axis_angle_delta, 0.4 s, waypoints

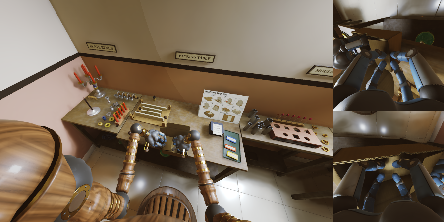R 527 30 807, 3 37 -93, 66 69 30, 38, tips 0 -27 177, 30 0 179, 0 30 179, -29 0 179. L 512 155 864, 16 -62 -77, -64 53 -56, 26, tips 0 23 179, 22 -1 178, 0 -23 179, -22 0 179. Base. Camera 106 20 1755, 64 16 -75, 24 -97 0

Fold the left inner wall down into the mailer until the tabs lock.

right position: -0.3 -0.1 -1.6; rotation: 0.91 0.36 0.20 1.0; gripper: 6.1; thumb: 0.0 -2.3 0.8; index: 0.1 0.0 0.0; middle: 0.0 0.0 0.0; ring: -0.3 -0.6 0.1
left position: 0.3 0.0 -1.3; rotation: -0.97 0.21 -0.09 4.7; gripper: 2.6; index: 0.4 0.1 0.3; middle: 0.0 0.0 0.0; ring: 0.0 0.0 0.0
base: 0.0 0.0 -0.1
